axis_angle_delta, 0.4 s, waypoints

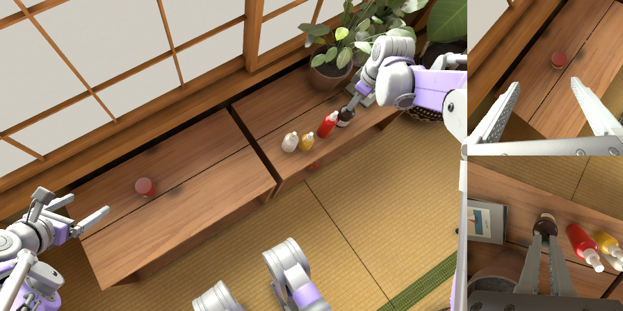R 416 -515 418, 0 0 -100, -25 97 0, 11. L 505 236 522, 35 -40 -85, -76 -65 0, 80. Camera 222 17 1226, 28 -17 -94, -52 -85 0

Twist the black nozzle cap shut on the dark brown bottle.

right position: 0.1 -0.1 -1.8; rotation: 0.00 0.00 -1.00 44.6; gripper: 0.0
left position: 0.1 -0.1 0.0; rotation: 0.78 0.62 0.08 0.1; gripper: 8.0
